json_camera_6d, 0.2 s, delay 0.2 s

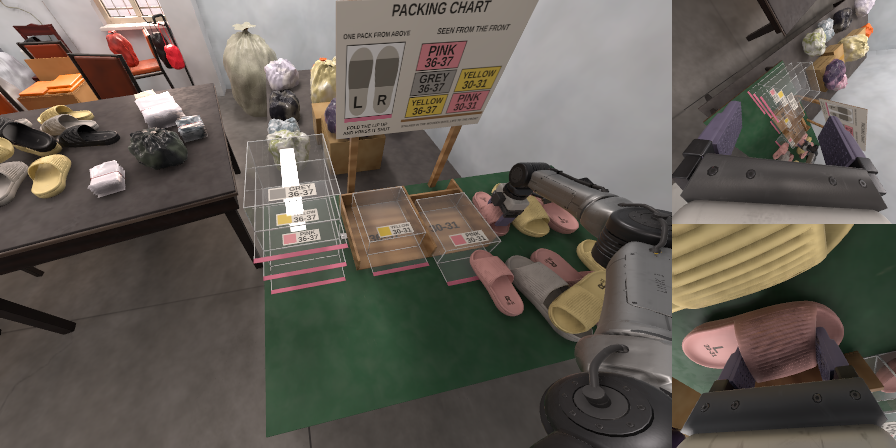R 559 -34 816, 0 62 78, 2 78 -62, 68. L -339 -80 69, -6 -4 100, 45 -90 -1, 94. Base. Head -36 52. Camera 659, 0 -62 -79
{"right": {"position": [0.559, -0.034, 0.816], "rotation": [1.000, -0.013, 0.009, 0.016, 0.784, -0.620], "gripper": 0.068}, "left": {"position": [-0.339, -0.080, 0.069], "rotation": [-0.894, -0.444, -0.066, 0.445, -0.895, -0.008], "gripper": 0.094}, "base": [0.000, 0.000, 0.000], "head": [-0.628, 0.906]}

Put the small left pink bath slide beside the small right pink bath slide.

{"right": {"position": [0.558, -0.066, 0.777], "rotation": [1.000, -0.012, 0.008, 0.014, 0.793, -0.610], "gripper": 0.058}, "left": {"position": [-0.339, -0.080, 0.068], "rotation": [-0.894, -0.444, -0.066, 0.445, -0.895, -0.008], "gripper": 0.094}, "base": [0.000, 0.000, 0.000], "head": [-0.628, 0.909]}
